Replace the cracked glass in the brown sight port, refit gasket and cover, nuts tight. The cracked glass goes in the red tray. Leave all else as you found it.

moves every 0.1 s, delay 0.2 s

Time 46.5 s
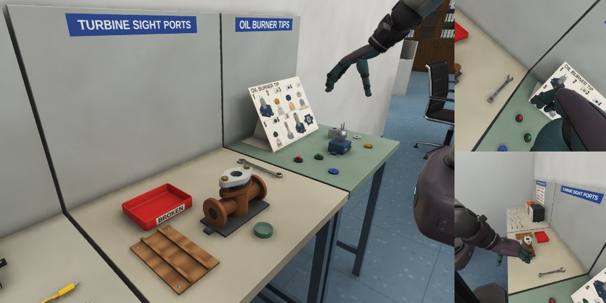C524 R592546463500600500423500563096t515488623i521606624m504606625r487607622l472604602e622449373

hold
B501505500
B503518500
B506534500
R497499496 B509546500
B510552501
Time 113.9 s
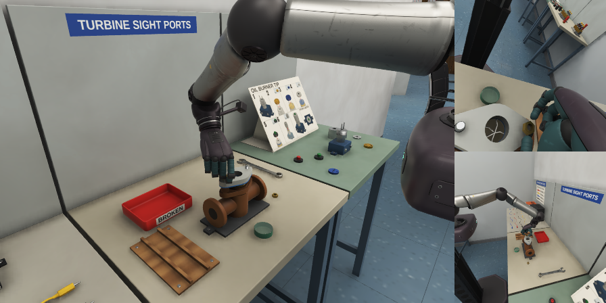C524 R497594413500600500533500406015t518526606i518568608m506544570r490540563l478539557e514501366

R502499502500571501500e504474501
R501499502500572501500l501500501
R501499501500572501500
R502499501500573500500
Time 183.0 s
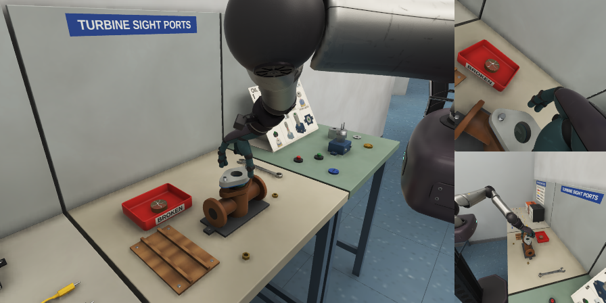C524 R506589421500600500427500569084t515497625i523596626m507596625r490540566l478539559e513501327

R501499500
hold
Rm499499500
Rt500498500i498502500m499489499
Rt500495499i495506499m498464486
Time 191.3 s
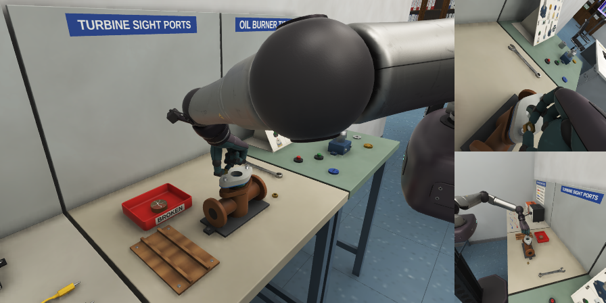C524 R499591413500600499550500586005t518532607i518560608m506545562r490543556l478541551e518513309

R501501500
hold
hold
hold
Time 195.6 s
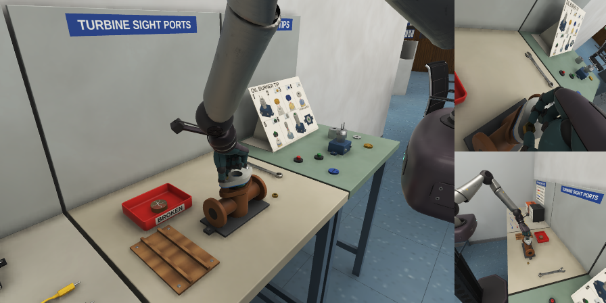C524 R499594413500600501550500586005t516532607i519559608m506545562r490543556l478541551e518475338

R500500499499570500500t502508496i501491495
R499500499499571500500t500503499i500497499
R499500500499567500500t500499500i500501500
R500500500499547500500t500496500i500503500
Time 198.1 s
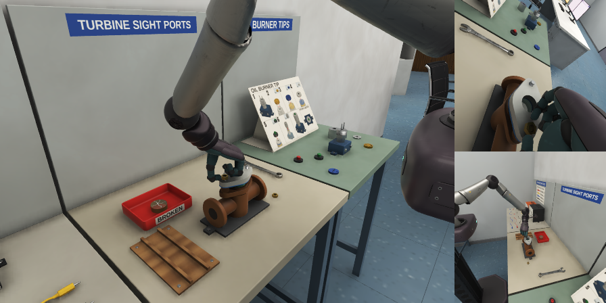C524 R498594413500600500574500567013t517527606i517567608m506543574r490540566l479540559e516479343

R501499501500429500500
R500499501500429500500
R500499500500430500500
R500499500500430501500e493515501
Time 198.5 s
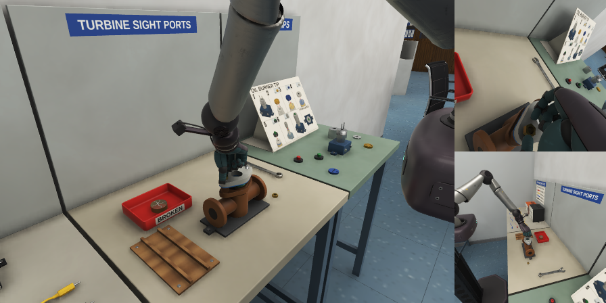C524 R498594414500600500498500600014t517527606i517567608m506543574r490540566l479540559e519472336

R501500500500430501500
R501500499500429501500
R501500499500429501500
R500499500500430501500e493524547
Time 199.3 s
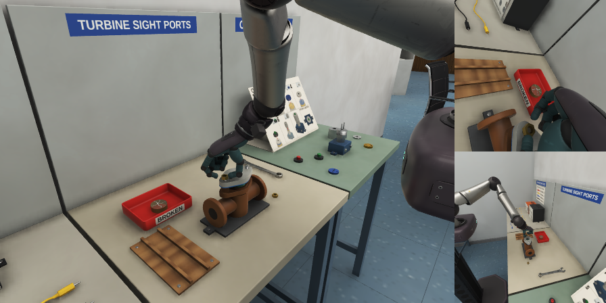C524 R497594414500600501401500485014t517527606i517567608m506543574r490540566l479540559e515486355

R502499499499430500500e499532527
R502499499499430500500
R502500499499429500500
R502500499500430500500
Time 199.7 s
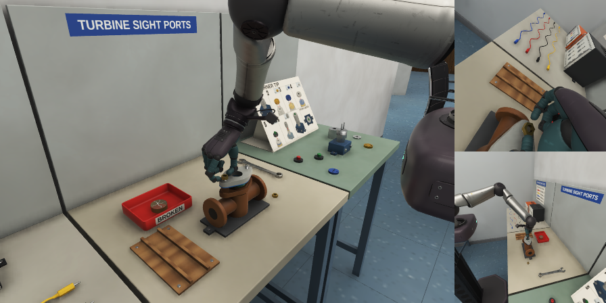C524 R497594413500600501446500416014t517527606i517567608m506543574r490540566l479540559e514496364

R503499499500431500500
R502499498500431499500
R502499498500431499500
R502500499500430499500
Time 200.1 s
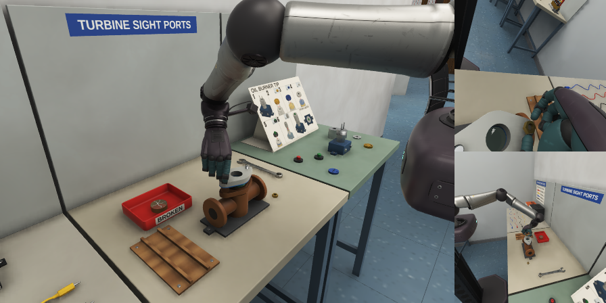C524 R497594413499600500528501404014t517527606i517567608m506543574r490540566l479540559e513505364

R503499499500430500500e493517456
R503500500500430500500
R503499500500431500500
R503499501501431500500
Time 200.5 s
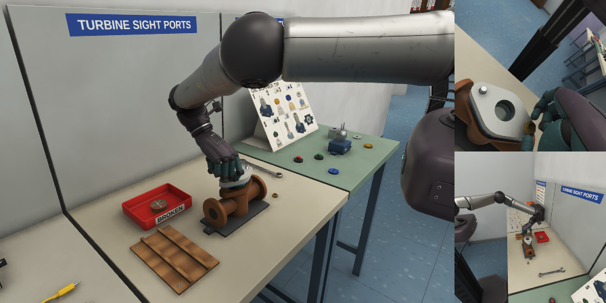C524 R498594413499600500586500449014t517527606i517567608m506543574r490540566l479540559e511509355

R504499501501430500500
R504499501501430500500
R503499501501430500500t500505500i501495500
R503499502501430500500
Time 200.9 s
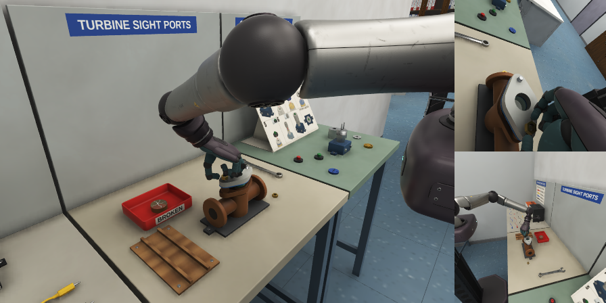C524 R498594413499600499595501530014t517527606i517567608m506543574r490540566l479540559e512511332

R503498502502443500500i500495500
R503498501502466500500i500495500
Rt500496500i501495500
R502500501501497501500t500498500i500499499
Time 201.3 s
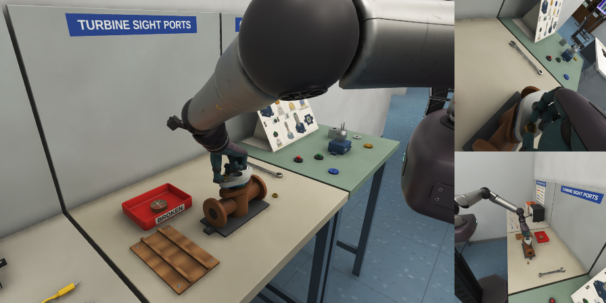C524 R498594413500600499547500588007t517531606i518562608m506543574r490540566l479540559e516504314

Rt500503498i500496497m500500499r500500499
Rt501508497i501493496m500500497r500500497l500500497
Rt501510496i502490495
Rm500500497r500500497
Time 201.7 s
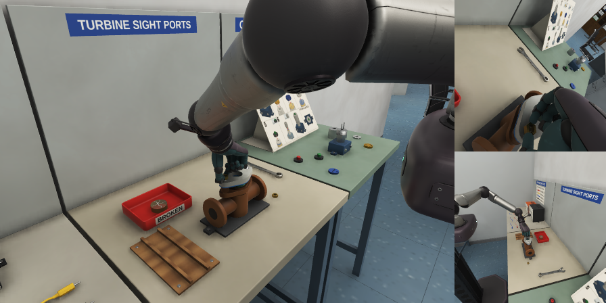C524 R499594413500600501541500591005t518531606i518560607m507543573r490540565l479540558e517502313

Rt501510496i502489495m500500497r500500497l501501498
R502500499i502488494m500500497l501501498
Rm500500497r500500497l500501498
Rm500500497r500500497l500500498
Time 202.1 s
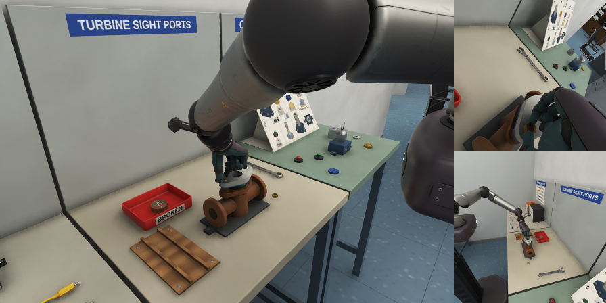C524 R498594413500600501541500591004t518532606i518560608m507543569r490540562l479540555e517502312

hold
Rm500500497r500501497l500500498
hold
R502500499499504500500
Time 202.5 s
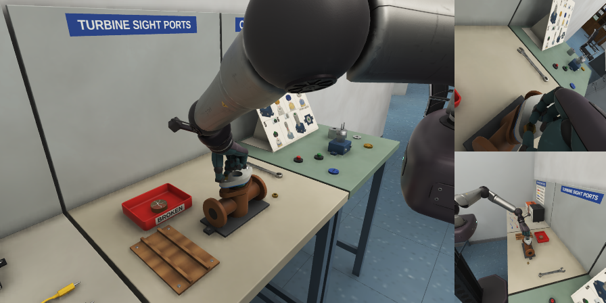C524 R498594413500600501541500591004t518532606i518560608m507543566r491540559l479540553e517502312

R502501499499525500500m500501499r499501499l500501499
R502501498499548500500
R501501498500566500500
R501501498500572500500m500501499r500501499
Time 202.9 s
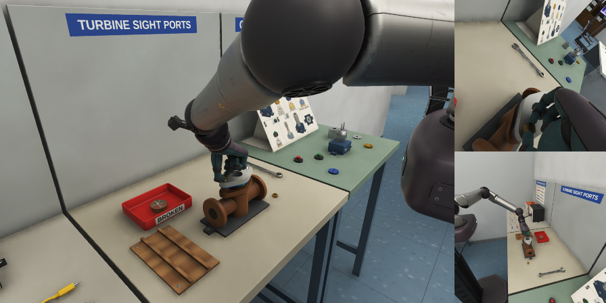C524 R499594413499600500555501584005t518532606i518560608m507544564r490542557l478541551e517503313

R500501498500574500500
R500501498499574500500
R500501499499573500500
R500501499499573500500
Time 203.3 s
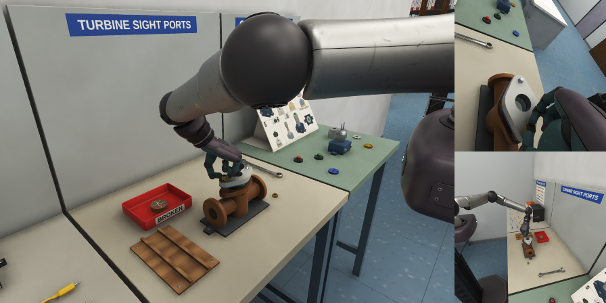C524 R498594413499600501599501513005t518532606i518560608m507545563r490542556l478542551e512511330

R499501499499573500500
R499501500499574501500
R499501500499574501500
R499501501499574501500
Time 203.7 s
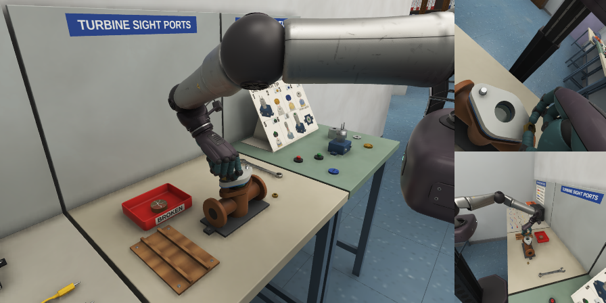C524 R498594413500600501565501424005t519532606i518560608m507545562r490543556l478542551e512509358

R500500501499574501500e505479518
R500500501499574501500
R500500502499574501500
R500500502499574501500
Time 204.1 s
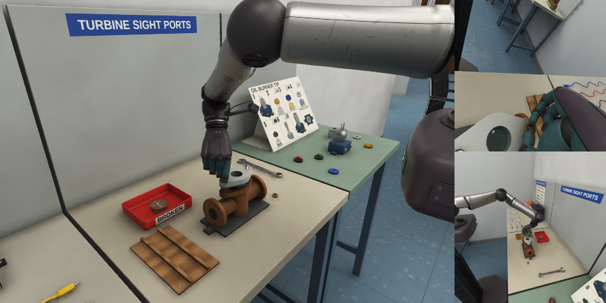C524 R497594413500600501493501400005t519532607i518560608m507545562r490543556l478542551e514503365

R501500502500574500500e501471482
R501500502500573500500
R502500501500573500500e500473464
R502500501500573500500t498510495
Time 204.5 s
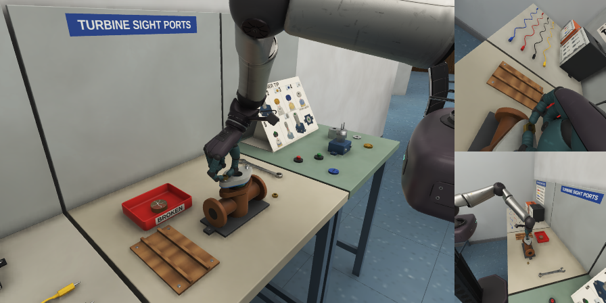C524 R497594414500600500412500453005t519532607i518559608m507545562r490543556l478542551e514491360

R502501501500573500500e503476453
R503501501500573500500
R503501501501573500500e508479452
R503500500500573500500
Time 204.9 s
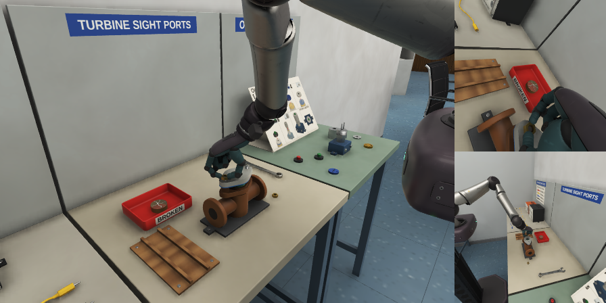C524 R498594414500600500404500528005t518532607i518559608m507545562r490543556l478542551e515483350

R503500500500573500500
R503501500500573500500
R503501499500573499500
R503500498500573499500e497504509
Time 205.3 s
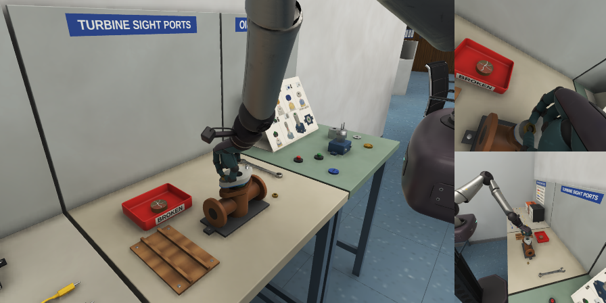C524 R498594414499600500472500596005t517532607i518559608m507545562r490543556l478542551e519473335

R503501498499573499500
R502501498499573500500
R502501498499573500500
R501501498499573500500t501508496i502491495
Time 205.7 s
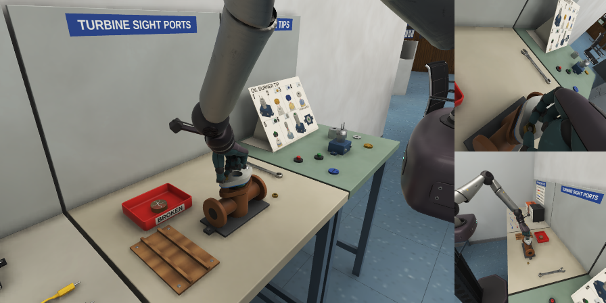C524 R499594413499600500547500588005t517532607i518559608m507545562r490543556l478542551e518474338

R500501498499573500500t500503499i501497499
R500501498499569500500t500499500i500501500
R500500499499548500500t499496500i499503500
R500500500499525500500t499494500i499505500
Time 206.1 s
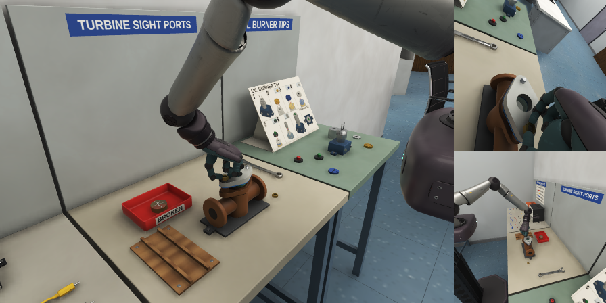C524 R498595413499600501598501519006t518532607i519560608m507545562r490543556l478542551e515484350

Rt500493501i499508499m500499505r500500503l501498502
Rt500498500i499505500m500498507r500499503l500498505
Ri500502500m500498507r500498507l501498505
Rm500500506r500499504l500499502
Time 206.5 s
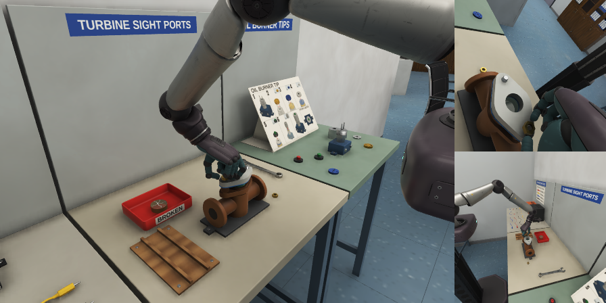C524 R498595412500600500599500486016t517525607i517567608m507544565r490542557l479540552e515489359

Rm500501505l500500502
Rr500500502l500500502
hold
Rr500500502l501500502
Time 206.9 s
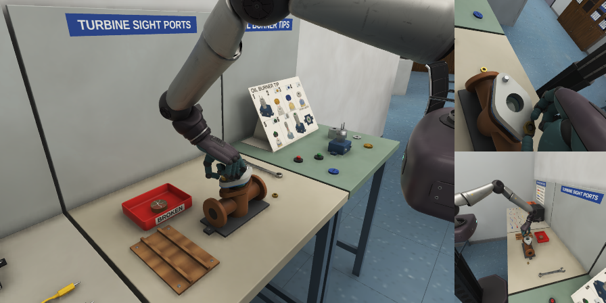C524 R498595412500600500599500487015t517526607i517567608m507544573r490541562l478539557e515489359

Rr500500502
hold
Rl500500501
hold
R502499501500487500500
R503499501500464500500
R503499501500444500500e501479461
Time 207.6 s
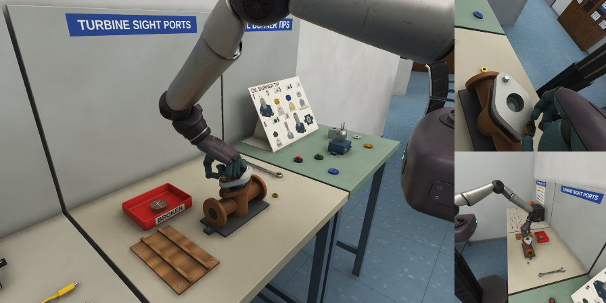C524 R498595412500600500599500487015t517526607i517567608m507544574r490541566l479539560e515489359

R503499501501433500500
R503499501501430500500
R502499502501429499500
R501498502501429499500
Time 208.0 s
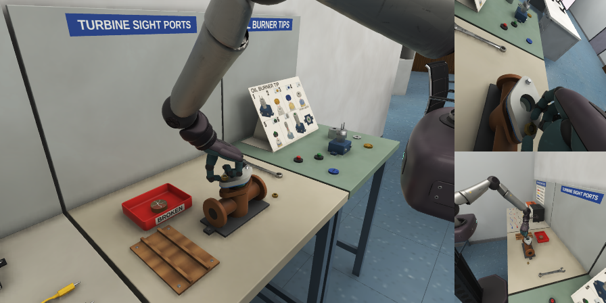C524 R499595413499600500587501550015t517526607i517567608m507544574r490541566l479539560e515483349

R501498502501429500500
R501498501500429500500
R501499500500429500500
R500499500500430500500e496511497
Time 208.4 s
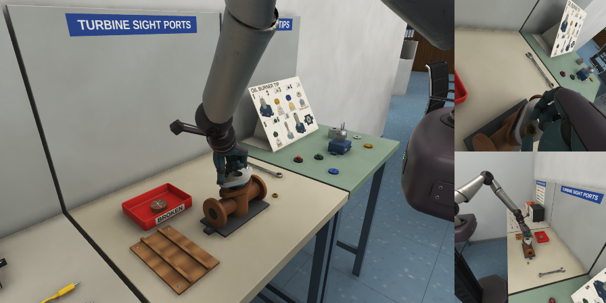C524 R499595414500600500519500598015t517526607i517567608m507544574r490541566l479539560e518474337

R501500500500430501500
R501500499499430500500
R501500500499429501500
R500499500500429501500e492523546
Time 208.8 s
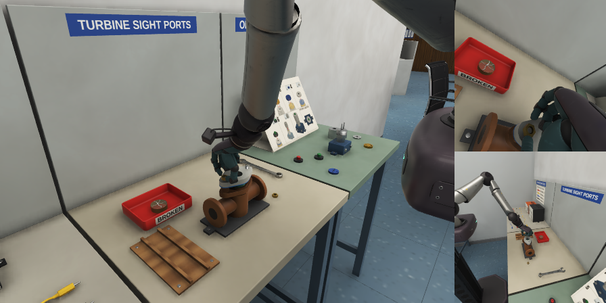C524 R498595414501600500431500572015t517526607i517567608m507544574r490541566l479539560e517478338

R501499500499429501500
R501499499499429501500e496527545
R501499499499429500500
R502499499499430500500
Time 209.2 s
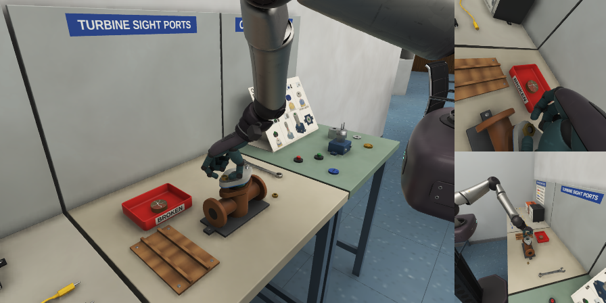C524 R497595414500600501400500495015t517526607i517567608m507544574r490541566l479539560e515486353

R502499499499430500500e500529531
R502499499499430500500
R502500499499429500500
R502500499499430500500e499531508
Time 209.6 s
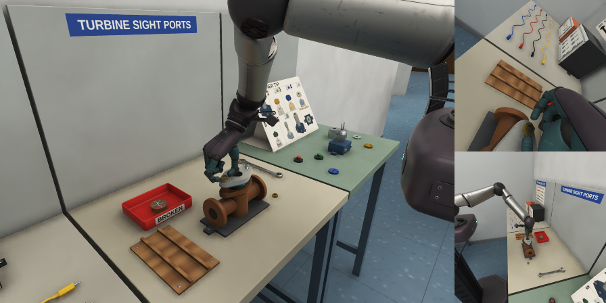C524 R497595413500600501438501421015t517526607i517567608m507544574r490541566l479539560e514495364

R503500499500430500500
R503499499500430500500t501505500i501495500
R502499498500430500500
R502499499500443499500i500495500
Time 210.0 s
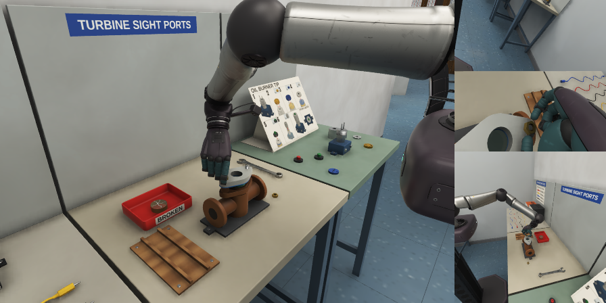C524 R497595413499600501509501400014t517526607i517567608m507544574r490541566l479539560e514503365

R501500499500466499500t500502500i500495500
Ri500495500
Ri500499500
Rt500502498i501496497m500500499l500500499
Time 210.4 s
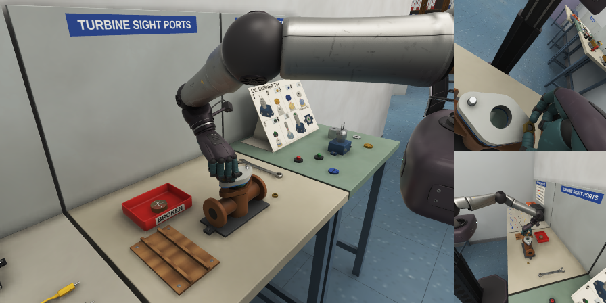C524 R497595412500600500564500424006t518531607i518561608m507544574r490541566l479539560e512509359

Rt501506496i502492495m500500497r500500497l500500497
R501500501500513500500t501509495i502489494l501500497
R501499501500535500500t501508496m500500497r500500497
R501499502500555501500t501509496i502488494m500500497r500500497l501501498
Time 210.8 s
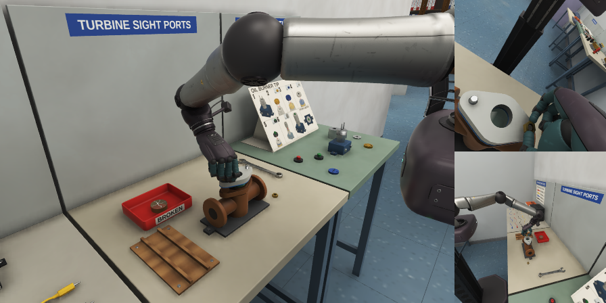C524 R497595412500600500565500424005t518532606i518560608m507544572r490541564l478539558e512509359

R501499502499566501500m500500497l501501498
R501499502499569501500m500500497r500500497l500500498e504479511
R501499502499570500500m500500497l500500498
R501500502500570500500m500500497r500501497l500500498
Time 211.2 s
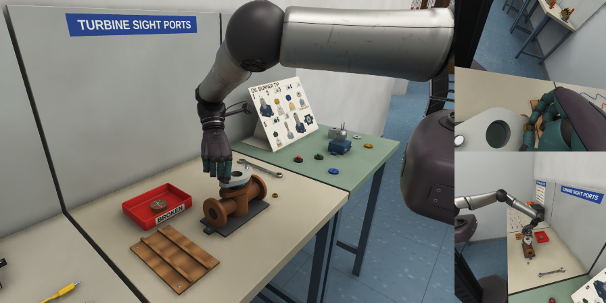C524 R497595413500600501507501400005t518533606i518560608m507544568r490541561l479540555e513505364

R501499502500570500500
R502499501500570501500m500500497r499501498l500501498e500473480
R502500501500569501500
R502500501500569500500
